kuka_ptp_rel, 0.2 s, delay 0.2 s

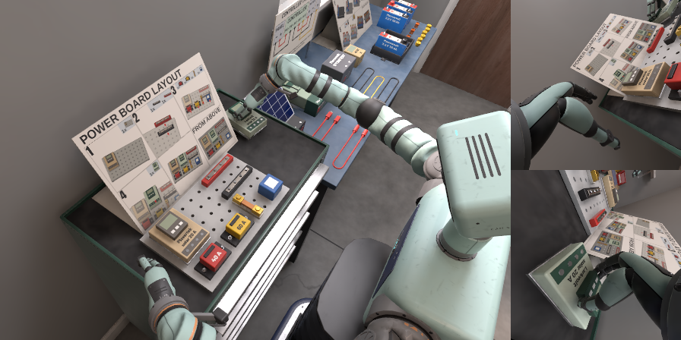R joints 64 50 -31 64 114 -82 -54, 655 -264 60, 44 -4 -90, 11 99 1, 47, tips 12 9 104, 17 68 105, 3 68 105. L joints 25 114 -25 127 65 -18 48, 470 328 137, 42 -8 -91, -82 41 -41, 77, tips 13 6 105, 18 -84 106, 3 -84 106. Torso joints 266. Base. Camera 221 463 830, 28 -56 -78, -83 -55 10

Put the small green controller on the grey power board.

R: PTP_REL {A1 1.42, A2 1.17, A3 0.01, A4 1.21, A5 1.12, A6 -1.70, A7 2.33}
R: GRIP(32.1)
L: PTP_REL {A1 0.09, A2 0.64, A3 -0.39, A4 0.23, A5 -0.88, A6 0.67, A7 0.83}
L: GRIP(77.1)
